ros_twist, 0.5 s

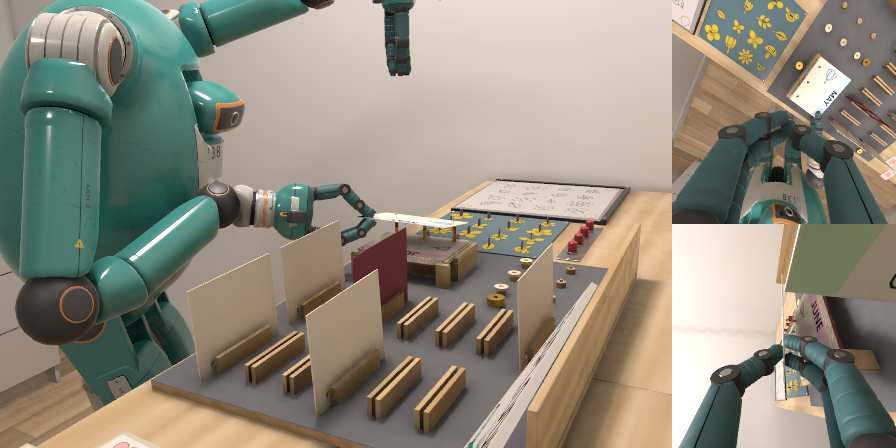R 392 -129 106, 99 7 -16, -14 -19 -97, 0, tips 0 -7 144, 12 7 146, -12 6 146. L 468 -18 336, 0 0 -100, -1 -100 0, 0, tips 0 5 145, 12 -3 146, -12 -3 146. Base. Camera 312 -1148 375, 3 96 -26, 100 -4 -5

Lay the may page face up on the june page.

right_twist: {linear: {x: 0.003, y: 0.000, z: -0.015}, angular: {x: -0.16, y: 0.04, z: -0.01}}
right_gripper: {position: 0.000}
right_thumb: {thumb_x: 0.000, thumb_y: 0.000, thumb_z: 0.000}
right_index: {index_x: 0.000, index_y: 0.000, index_z: 0.000}
right_middle: {middle_x: 0.000, middle_y: 0.000, middle_z: 0.000}
left_twist: {linear: {x: 0.000, y: 0.000, z: 0.000}, angular: {x: 0.00, y: 0.00, z: 0.00}}
left_gripper: {position: 0.000}
left_thumb: {thumb_x: 0.000, thumb_y: 0.000, thumb_z: 0.000}
left_index: {index_x: 0.000, index_y: 0.000, index_z: 0.000}
left_middle: {middle_x: 0.000, middle_y: 0.000, middle_z: 0.000}
cmd_vel: {linear: {x: 0.000, y: 0.000}, angular: {z: 0.000}}
